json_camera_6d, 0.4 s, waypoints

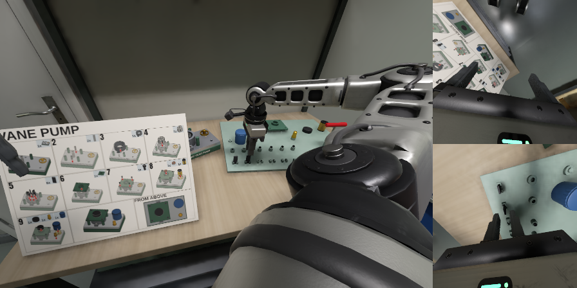R 125 21 576, 0 81 59, -5 -59 81, 22. L -309 59 172, 0 81 59, -61 46 -64, 110. Base. Head -52 36. Camera 437, 0 -81 -59
{"right": {"position": [0.125, 0.021, 0.576], "rotation": [-0.999, 0.031, -0.043, -0.053, -0.588, 0.807], "gripper": 0.022}, "left": {"position": [-0.309, 0.059, 0.172], "rotation": [0.789, 0.362, -0.497, -0.615, 0.464, -0.638], "gripper": 0.110}, "base": [0.000, 0.000, 0.000], "head": [-0.908, 0.629]}

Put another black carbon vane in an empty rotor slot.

{"right": {"position": [0.125, 0.041, 0.590], "rotation": [-0.998, 0.036, -0.051, -0.062, -0.588, 0.807], "gripper": 0.022}, "left": {"position": [-0.309, 0.059, 0.172], "rotation": [0.789, 0.362, -0.498, -0.615, 0.464, -0.638], "gripper": 0.110}, "base": [0.000, 0.000, 0.000], "head": [-0.907, 0.629]}
